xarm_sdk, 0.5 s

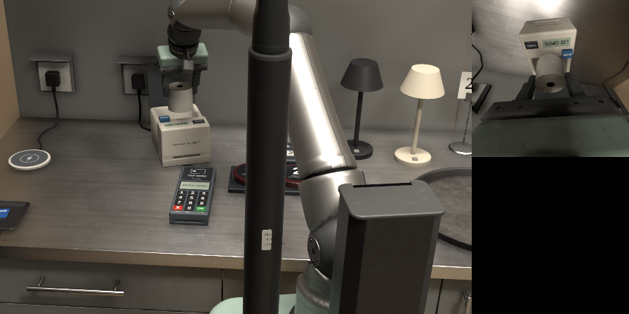R 705 232 176, 35 6 -94, -16 99 0, 59. Base. Camera -839 284 790, 88 -11 -46, -12 -99 1
arm.set_servo_cartesian([705.2, 231.8, 176.0, 179.8, 20.5, -170.6])
arm.set_gripper_position(456)
base.move(0.0, 0.0, 0.0)

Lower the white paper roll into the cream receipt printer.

arm.set_servo_cartesian([718.5, 233.4, 175.6, 180.2, 21.1, -170.8])
arm.set_gripper_position(381)
base.move(0.1, 0.2, 0.0)
